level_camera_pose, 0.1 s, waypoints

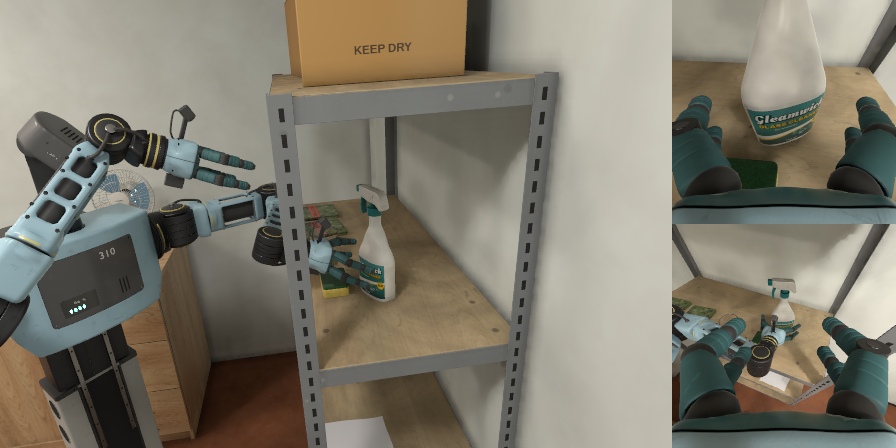R -199 191 784, 82 40 40, 46 -7 -88, 79, tips 19 -47 131, 19 48 131, -19 47 131, -19 -47 131. L 28 456 902, 92 35 20, 21 1 -98, 112, tips 19 79 123, 19 -79 123, -19 -79 123, -19 79 123. Camera 548, -2 37 93, 100 7 0
R450548446582540540546493412079t500500500i500500500m500500500r500500500 L507614475592535520521501402112t500500500i500500500m500500500r500500500

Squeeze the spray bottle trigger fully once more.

L501610474591535520521502402112r500501500
